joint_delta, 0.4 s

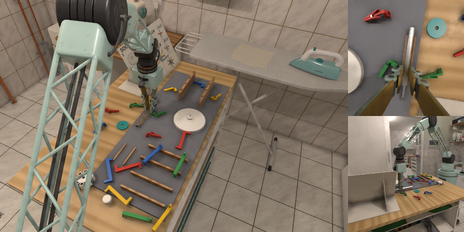R joints -4 46 87 0 47 -165, 905 63 880, 1 0 -100, 19 98 0, 17. Torso joints 60. Base. Camera 70 -247 1726, 68 15 -72, 24 -97 3

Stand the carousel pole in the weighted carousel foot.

R497489489474530538483 B500500500
